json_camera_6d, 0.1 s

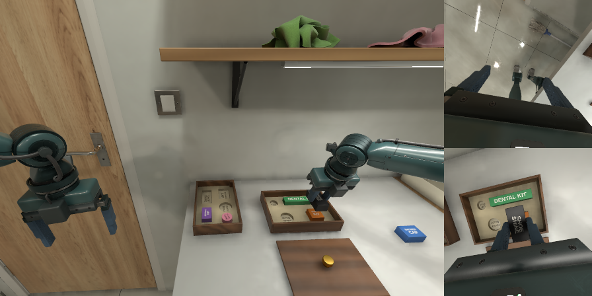R 295 149 581, -2 69 72, 100 -3 5, 35. L -299 181 404, 0 89 45, 97 -11 21, 110. Base. Camera 508, 0 -89 -46
{"right": {"position": [0.295, 0.149, 0.581], "rotation": [-0.055, -0.724, 0.688, 0.998, -0.029, 0.050], "gripper": 0.035}, "left": {"position": [-0.299, 0.181, 0.404], "rotation": [-0.241, -0.440, 0.865, 0.971, -0.111, 0.213], "gripper": 0.110}, "base": [0.000, 0.000, 0.000]}

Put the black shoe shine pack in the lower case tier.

{"right": {"position": [0.242, 0.143, 0.593], "rotation": [-0.061, -0.724, 0.687, 0.998, -0.024, 0.063], "gripper": 0.032}, "left": {"position": [-0.298, 0.180, 0.404], "rotation": [-0.241, -0.441, 0.865, 0.971, -0.112, 0.213], "gripper": 0.110}, "base": [0.000, 0.000, 0.000]}
